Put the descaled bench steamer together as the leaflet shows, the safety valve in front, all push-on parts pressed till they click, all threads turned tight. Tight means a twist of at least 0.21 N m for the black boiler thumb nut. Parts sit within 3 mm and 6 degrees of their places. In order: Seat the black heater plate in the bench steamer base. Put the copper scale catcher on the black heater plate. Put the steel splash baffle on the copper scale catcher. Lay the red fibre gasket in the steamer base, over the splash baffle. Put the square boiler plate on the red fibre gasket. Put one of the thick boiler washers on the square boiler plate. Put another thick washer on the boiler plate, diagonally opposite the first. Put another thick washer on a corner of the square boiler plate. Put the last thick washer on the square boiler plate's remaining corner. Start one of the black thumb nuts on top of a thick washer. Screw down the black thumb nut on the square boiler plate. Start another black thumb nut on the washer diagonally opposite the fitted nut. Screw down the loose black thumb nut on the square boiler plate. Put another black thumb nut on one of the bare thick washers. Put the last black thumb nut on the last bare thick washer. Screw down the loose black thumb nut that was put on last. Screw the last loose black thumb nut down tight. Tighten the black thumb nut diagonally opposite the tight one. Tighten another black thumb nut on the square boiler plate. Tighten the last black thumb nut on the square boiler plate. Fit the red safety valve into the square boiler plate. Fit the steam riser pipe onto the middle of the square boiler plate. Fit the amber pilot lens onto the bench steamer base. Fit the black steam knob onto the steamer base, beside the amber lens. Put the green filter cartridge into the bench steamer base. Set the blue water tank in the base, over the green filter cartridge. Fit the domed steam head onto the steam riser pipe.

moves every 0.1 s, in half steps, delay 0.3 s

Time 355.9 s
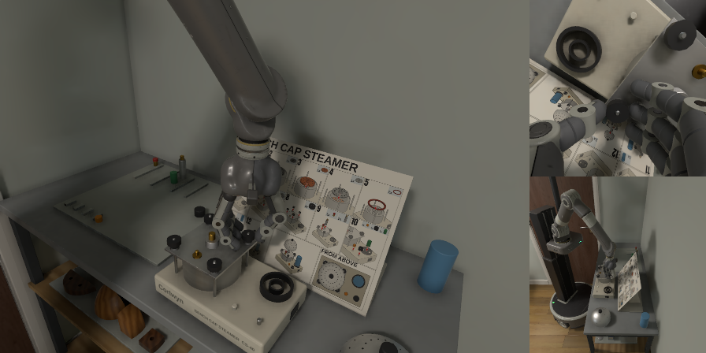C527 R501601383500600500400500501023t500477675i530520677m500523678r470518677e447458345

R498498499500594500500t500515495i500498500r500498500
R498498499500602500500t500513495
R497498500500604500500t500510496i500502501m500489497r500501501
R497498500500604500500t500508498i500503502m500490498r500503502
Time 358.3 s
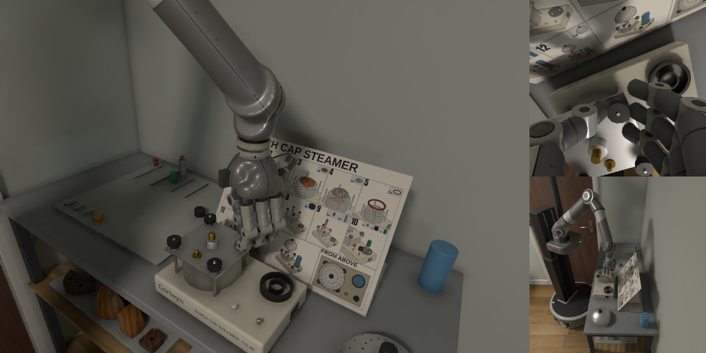C527 R501601384500600501534501406023t500476676i530520677m500523679r470518677e426467389

R502500501498578499500t500501499
R500500500500538500500r500501500
Ri500501500
Rt500502499i500500501m500495498r500500501
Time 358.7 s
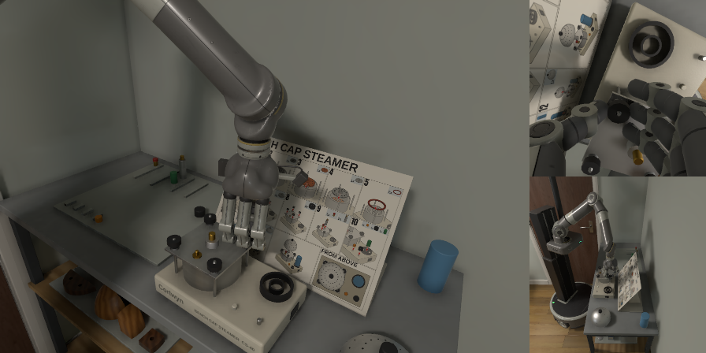C527 R501601384500600500465500406023t500477676i530520678m500523679r470518677e421475399

Rt500505499i500498500m500494498r500498500
Rt500502500i500499500m500497500r500499500
Rt500499500i500500499m500501500r500500499
Rt500498500i500503500m500502500r500503500
Rt500496500i500504500m500503500r500504500
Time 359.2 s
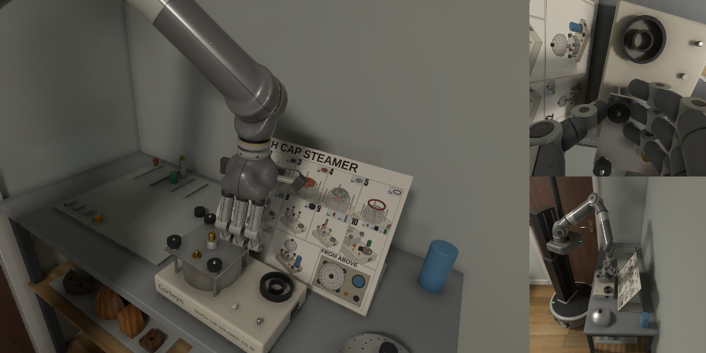C527 R501601384500600500461500408023t500477676i530520678m500523678r470518678e421476399

Rt500495500i500505500m500504500r500505500
R500500500t500495500i500505500m500504500r500507500
Ri500505500m500502499r500506500
Rr500505501
Rt500499500
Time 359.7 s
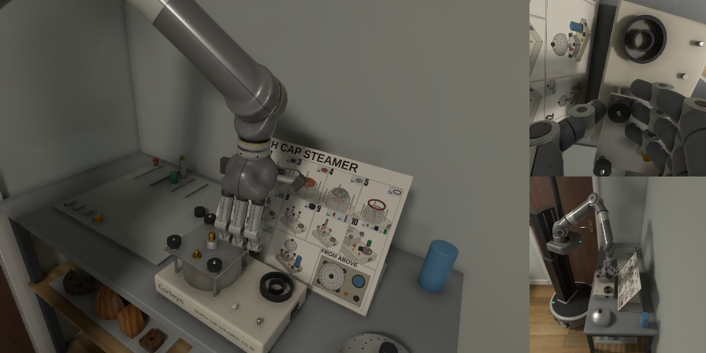C527 R501601384500600500461500408033t500472676i530525678m500528679r470523677e421476399

Rt500499500
R500496497500476500500
R498490496500436500500
R500486494500408500500
R500486497500400500500
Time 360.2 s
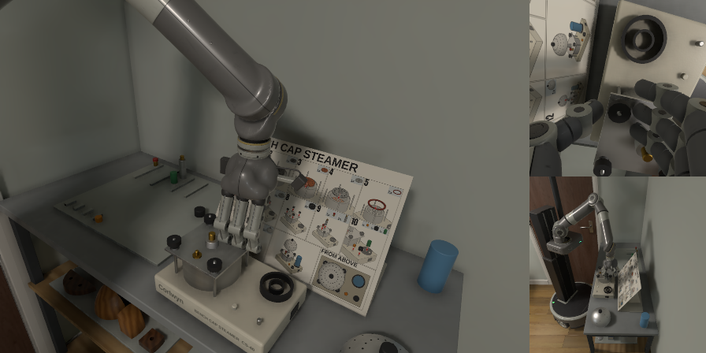C527 R501601384500600500463500407035t500470676i530528678m500528678r470527678e422475398

R502492501500398500500
R502496501500398500500
R500498500500400500500
R500500500500400500500
